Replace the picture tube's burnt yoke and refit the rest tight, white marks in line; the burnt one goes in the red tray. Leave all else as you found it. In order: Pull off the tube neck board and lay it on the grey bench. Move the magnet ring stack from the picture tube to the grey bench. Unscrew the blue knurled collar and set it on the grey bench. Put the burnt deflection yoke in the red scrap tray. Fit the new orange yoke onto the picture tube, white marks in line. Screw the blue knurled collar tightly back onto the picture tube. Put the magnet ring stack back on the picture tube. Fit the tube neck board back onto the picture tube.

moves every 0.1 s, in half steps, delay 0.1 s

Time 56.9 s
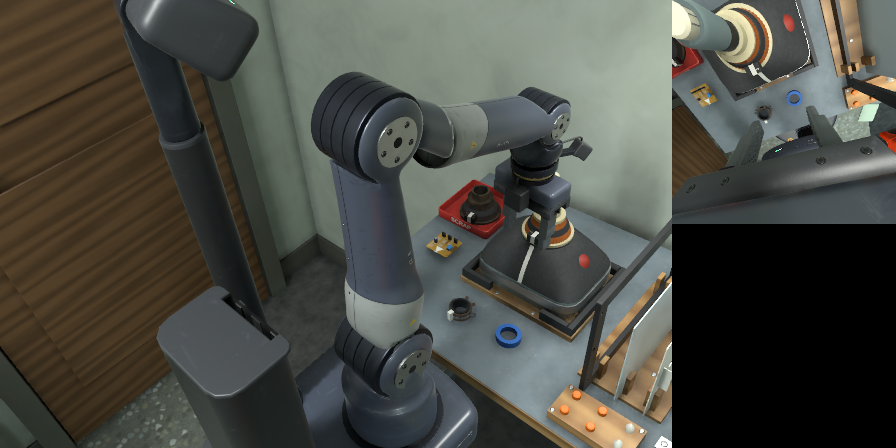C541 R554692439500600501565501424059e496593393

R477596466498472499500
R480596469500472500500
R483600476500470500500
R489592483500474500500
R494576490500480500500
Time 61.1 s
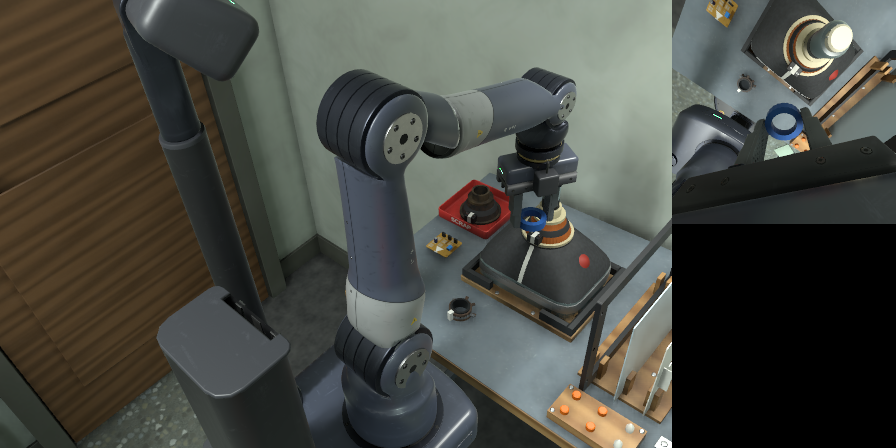C541 R559676447500600500597500523045e498593395

R545448561500462500500
R552476574502464501500
R547496569502466501500
R535504550500464500500
R518502525501438498500
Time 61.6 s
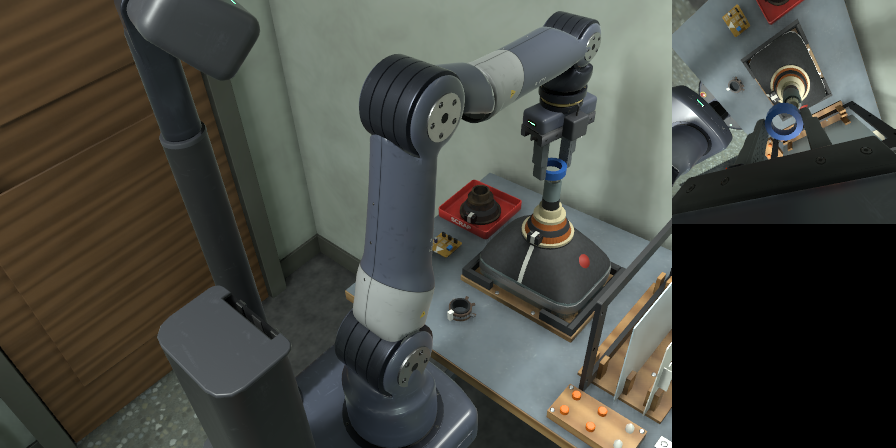C541 R571669463499600500584501555045e510596407

R505500507503414499500
R501500498503438499500
R499500497500476500500
R499500497500496500500
hold
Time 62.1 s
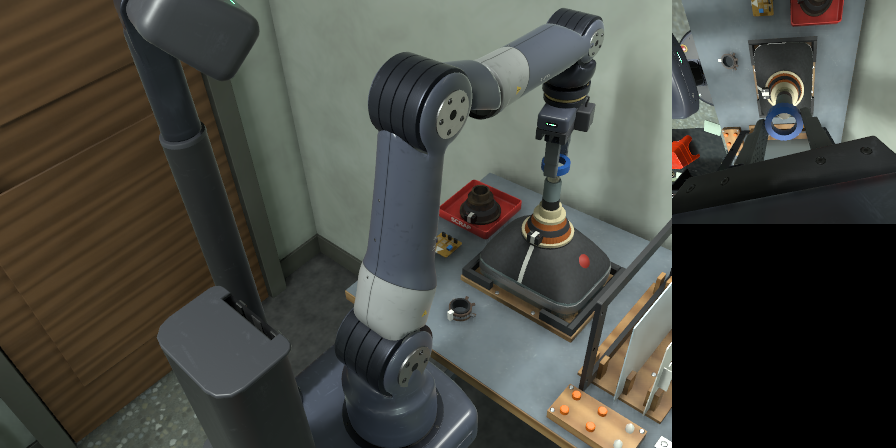C541 R572670464500600500554500584045e511596408

R500502500
R500514500
R500528500
R499532497
R499532497
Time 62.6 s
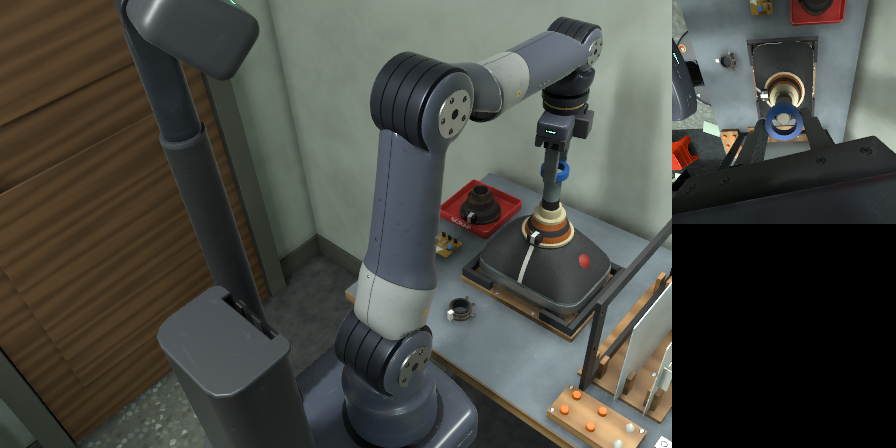C541 R572675465500600500554500584045e512596408

R499540497
R500548500
R500550500
R501546498
R501530498
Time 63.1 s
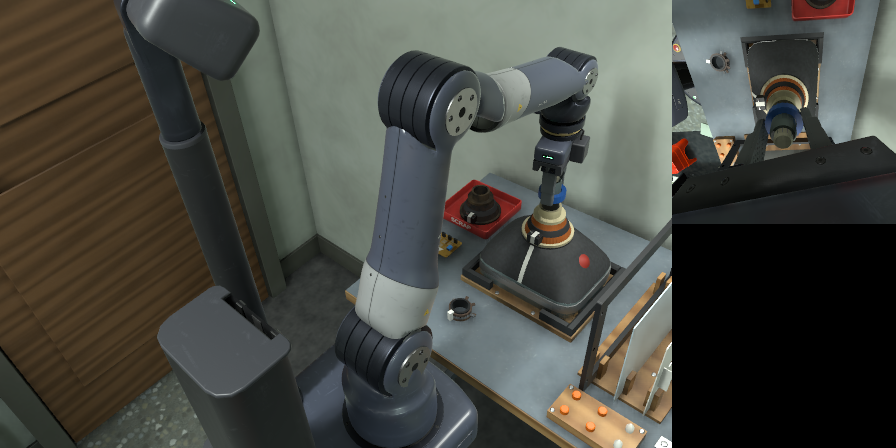C541 R572687465500600500554500584045e514598411

R498518499500508500500
R498508499500548500500
R500502500500588500500
R500502500500608500500
R500502500500612500500
